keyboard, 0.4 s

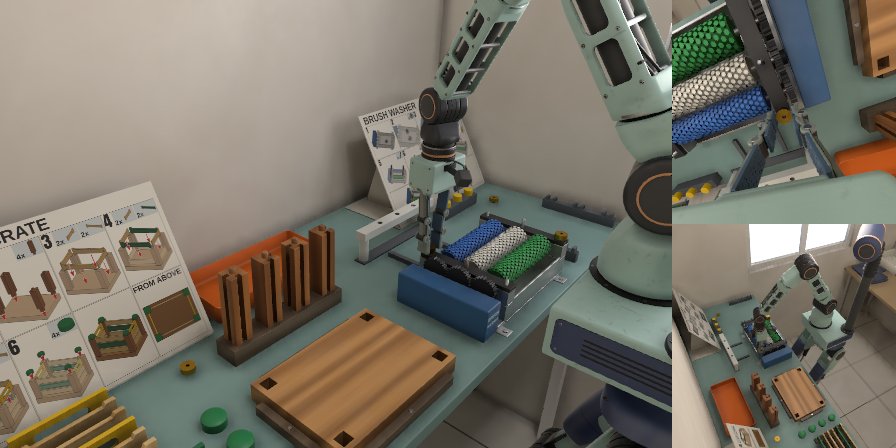R 194 541 1001, 0 100 1, -76 1 -65, 26. Base. Camera 654, 0 45 89, 100 0 0

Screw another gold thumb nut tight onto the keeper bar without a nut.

> e15 x8
